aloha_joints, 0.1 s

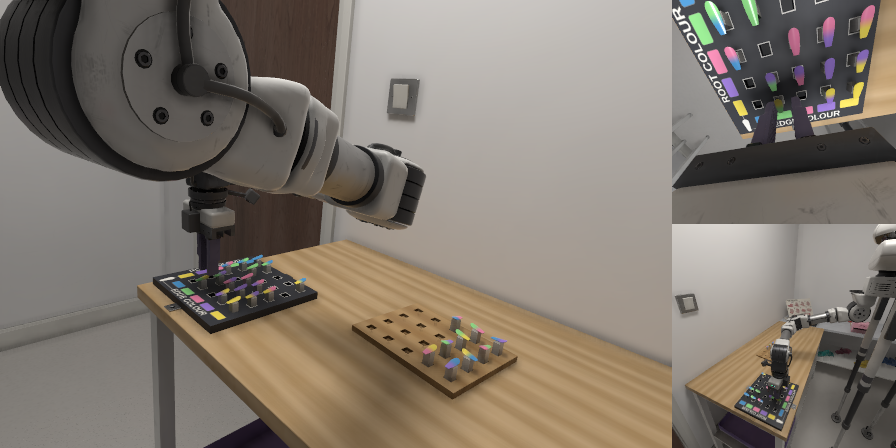R joints -10 72 -90 99 -108 93 105, 491 448 63, 1 0 -100, 7 -100 0, 22. Torso joints 687. Base. Camera 163 -272 382, 64 72 -27, 76 -64 9
[-0.179, 1.264, -1.567, 1.726, -1.887, 1.623, 1.828, 0.20, 0.687, 0.000, 0.000, 0.000]

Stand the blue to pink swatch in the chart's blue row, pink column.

[-0.066, 1.261, -1.557, 1.781, -1.877, 1.653, 1.773, 0.20, 0.688, 0.000, 0.000, 0.000]
